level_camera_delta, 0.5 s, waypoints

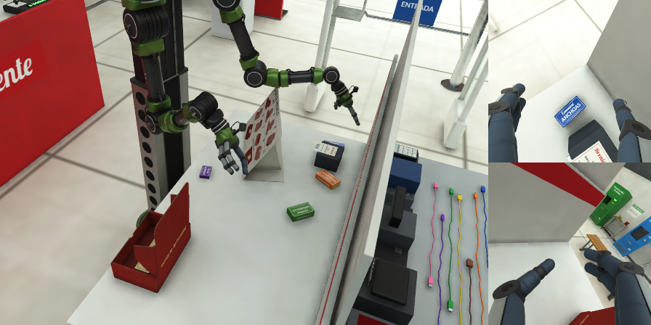R 31 849 966, 36 39 -85, -61 -59 -53, 43, tips 0 -31 145, 12 30 147, -12 29 147. L 562 1071 1657, 37 89 27, 50 5 -86, 126, tips 0 76 145, 12 -74 146, -12 -74 147. Base. Camera 1261, 4 65 76, 100 -6 0

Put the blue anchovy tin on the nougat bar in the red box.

R500500500500500500501t500500500i500500500m500500500 L470567483441419538500i500500501m500500500 B500500500
